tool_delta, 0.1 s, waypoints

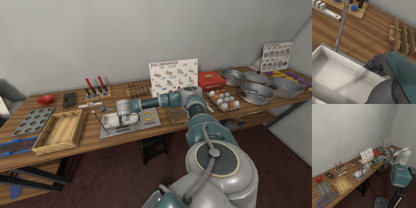R -240 560 431, -24 97 -6, -25 0 97, 89, tips 15 -9 124, 21 95 126, 4 95 126, -13 95 122, -28 107 100. Base. Head -44 45. Camera 621, 0 71 70, 100 0 0

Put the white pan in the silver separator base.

R496500515501498498485t499524504i500484501m500492500r500497500 B500500500 E501500
